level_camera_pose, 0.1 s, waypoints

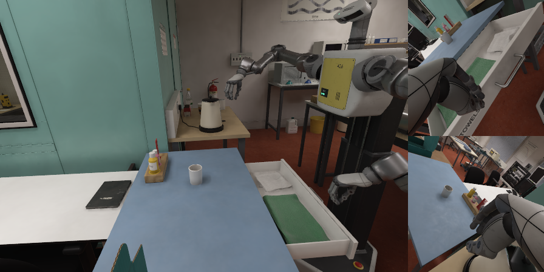R 174 250 1282, -11 99 -9, -79 -14 -60, 24, tips 15 30 134, 25 70 135, 6 71 135, -11 71 132. L 530 572 695, -10 99 4, 90 11 -42, 0, tips 17 -42 135, 25 -55 136, 7 -57 136, -11 -55 131. Base. Camera 1381, -2 36 93, 100 4 0
R543562570489599491421486440024t500500500i500500500m500500500r500500500 L633643424490599504590511458000t500500500i500500500m500500500r500500500 B500500500

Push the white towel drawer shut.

R543562571490599491421487440025t500499500m500501500r500499500 L633648423486599506590515460000t500498500i500501499m500502500
